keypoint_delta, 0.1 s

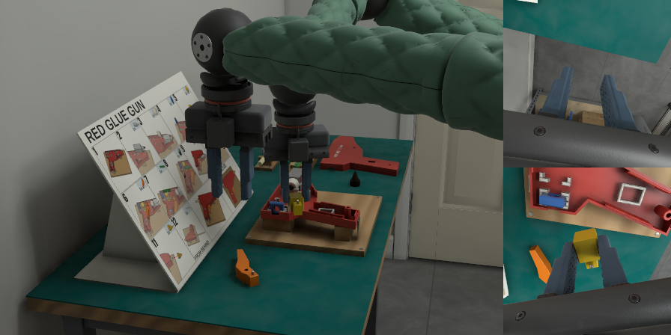R 63 489 1138, 0 100 0, 100 0 10, 25. L -40 382 914, 0 100 0, 96 0 -28, 32. Base. Camera 594, -1 36 93, 100 3 0

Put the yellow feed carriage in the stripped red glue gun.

R492495527516499488485499512 L500500500 B500500500
